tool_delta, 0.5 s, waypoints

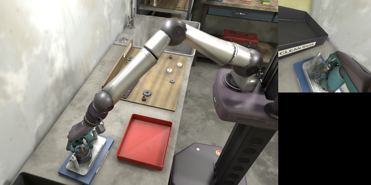R -215 757 474, 4 98 -17, -97 0 -24, 7, tips 18 31 107, 19 61 108, 7 45 63, -10 43 56, -22 42 51. Base. Camera 1697, 1 68 73, 100 -1 0

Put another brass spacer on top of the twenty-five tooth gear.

R501500495500500500509t500492500i499509500m500500501r500500501l500500500 B500500500
